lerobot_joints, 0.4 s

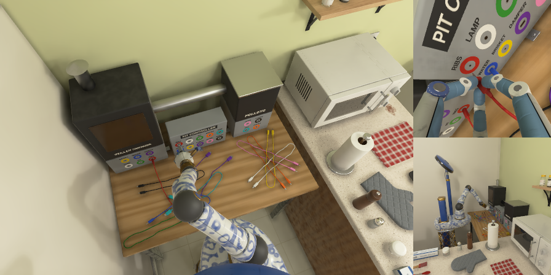R joints -52 41 -39 121 -3 -22 -146, 620 129 127, 77 0 -64, -64 -1 -77, 10, tips 0 -16 146, 11 2 145, -12 2 146. Torso joints 587. Base. Camera 9 180 1335, 47 -15 -87, -32 -95 -1
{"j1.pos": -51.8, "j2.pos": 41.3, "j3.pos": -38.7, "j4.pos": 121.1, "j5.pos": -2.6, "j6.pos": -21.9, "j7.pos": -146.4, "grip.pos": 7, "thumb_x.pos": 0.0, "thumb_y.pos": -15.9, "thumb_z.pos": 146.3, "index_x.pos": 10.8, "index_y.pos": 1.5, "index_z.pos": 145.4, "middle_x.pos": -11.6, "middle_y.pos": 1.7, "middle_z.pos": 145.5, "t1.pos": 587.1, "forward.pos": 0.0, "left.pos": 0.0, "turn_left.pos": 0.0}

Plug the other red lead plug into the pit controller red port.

{"j1.pos": -49.7, "j2.pos": 40.8, "j3.pos": -37.3, "j4.pos": 120.0, "j5.pos": -4.3, "j6.pos": -20.5, "j7.pos": -145.8, "grip.pos": 0, "thumb_x.pos": 0.0, "thumb_y.pos": -15.9, "thumb_z.pos": 146.3, "index_x.pos": -5.7, "index_y.pos": 0.4, "index_z.pos": 137.7, "middle_x.pos": 4.3, "middle_y.pos": 0.6, "middle_z.pos": 137.7, "t1.pos": 587.1, "forward.pos": 0.0, "left.pos": 0.0, "turn_left.pos": 0.0}
